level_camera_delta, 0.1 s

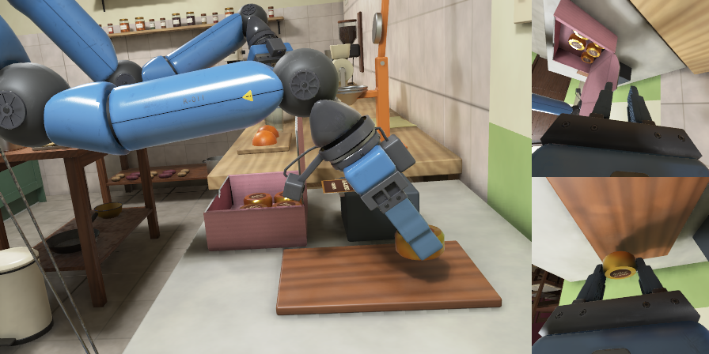R 161 221 535, 55 84 -4, 8 0 100, 55. L 41 80 1023, 30 71 -64, 90 0 43, 29. Base. Camera 293, -2 25 97, 100 9 0

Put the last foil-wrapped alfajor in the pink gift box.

R452487516500499500497 L499499500 B500500500
